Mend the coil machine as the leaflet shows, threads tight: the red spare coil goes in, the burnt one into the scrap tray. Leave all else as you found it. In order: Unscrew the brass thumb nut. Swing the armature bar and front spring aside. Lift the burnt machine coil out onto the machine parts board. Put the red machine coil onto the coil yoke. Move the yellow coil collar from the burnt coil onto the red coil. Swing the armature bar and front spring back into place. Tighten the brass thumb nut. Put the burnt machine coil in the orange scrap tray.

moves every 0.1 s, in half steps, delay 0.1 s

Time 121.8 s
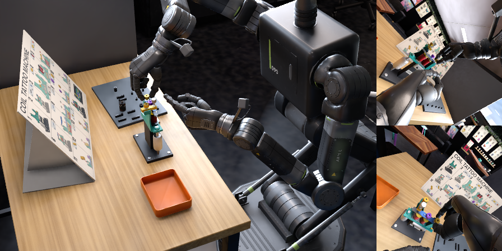C539 R474698527500600501408500461003t515534624i516560626m507544574r490540566l478539559e491648617 L501709543457487589590502543000t533422595i529390621m506460564r490462559l478462554e604766503

Rt501510497i502488496m500500497r500500497l501500497
Rt501511496i502487495
Rm500500497r500500497
Rt501511497i501487496m500500497r500500497l501500498
Rm500500497l501501498
Rm500500497r500500497l500500498
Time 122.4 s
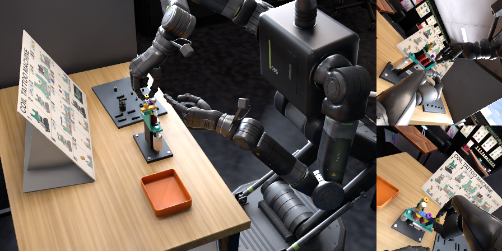C539 R474699527500600501408500461001t515536624i516559625m507544569r490540561l479540555e491648617 L501709543457486589590502543000t533422595i529390621m506460564r490462559l478462554e604766503

Ri502487495m500500497l500500498
L504498498
R501500501500506500500m500500497r500501498l500501498 L518496486
R501500501500516500500 L534494469
R503500500500544500500m500500497r500501498 L554492447
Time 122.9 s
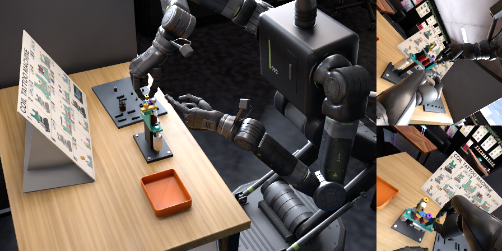C539 R473699527500600500407500464001t515535624i516558625m507544565r490541558l479540552e491648616 L503709540457487589590502543000t533422595i529390621m506460564r490462559l478462554e607766500

R504500501500572500500e523480437 L568490432
R503498500500590500500m500501498r500501499l500501499 L578488420
R503498500500596500500 L583488418
R504500501500598500500e531498412 L584488420e620430422
R503500503500590500500t502508497i502490497 L583488421e617430449
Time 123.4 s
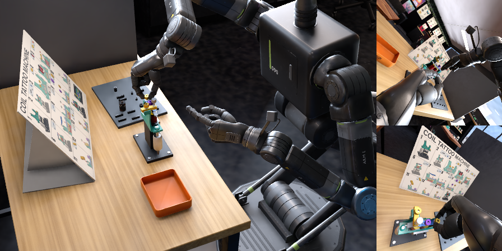C539 R473699527500600500405500531001t515536624i516558625m507545563r490542557l478542551e497645599 L521707522457487589590501543000t533422595i529390621m506460564r490462559l478462554e631755482

R503498503501558501500t501503499i501497499 L581488420e608446485
R503498503500514500500t500499500i500501500 L580488421e589470521
R503500503500456500500t500498500 L576488426e569492544
R500498503500412500500t500497500i499500499 L568488435
R500498503500388500500i500500499 L553490451
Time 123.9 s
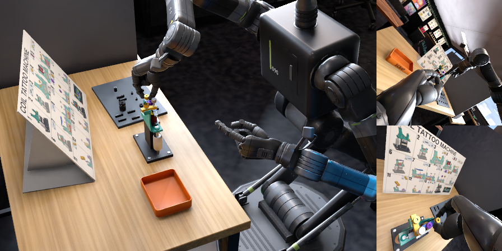C539 R474699527500600500408500538004t515534624i516561625m507545562r490542557l478542551e498645595 L538705505457487589590501543000t533422595i529390621m506460564r490462559l478462554e649747483

R500498503499382499500e464512605 L537494466
R501498501499380499500 L519498482
R500498503500380500500
R500500503500382500500e468552585 L501498499
R500498503499386499500 L500498500
